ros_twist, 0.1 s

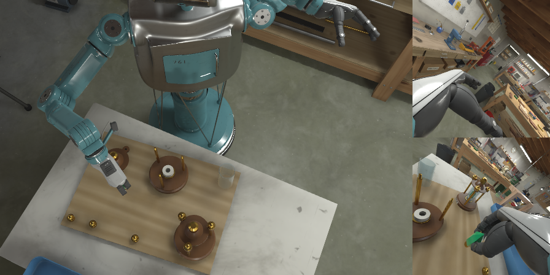R 563 -282 164, 0 2 -100, 90 43 1, 16, tips 14 29 125, 24 61 126, 6 57 125. L 382 423 499, 96 22 -15, 25 -94 23, 96, tips 15 12 123, 21 -106 124, 4 -106 125. Camera 1025 -99 1437, -41 7 -91, 16 99 0

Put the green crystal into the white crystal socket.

right_twist: {linear: {x: -0.075, y: 0.203, z: 0.061}, angular: {x: 0.02, y: 0.00, z: 0.59}}
right_gripper: {position: 0.001}
right_thumb: {thumb_x: 0.000, thumb_y: 0.000, thumb_z: 0.000}
right_index: {index_x: 0.000, index_y: 0.000, index_z: 0.000}
right_middle: {middle_x: 0.000, middle_y: 0.000, middle_z: 0.000}
left_twist: {linear: {x: 0.000, y: 0.000, z: 0.000}, angular: {x: 0.00, y: 0.00, z: 0.00}}
left_gripper: {position: 0.096}
left_thumb: {thumb_x: 0.000, thumb_y: 0.000, thumb_z: 0.000}
left_index: {index_x: 0.000, index_y: 0.000, index_z: 0.000}
left_middle: {middle_x: 0.000, middle_y: 0.000, middle_z: 0.000}
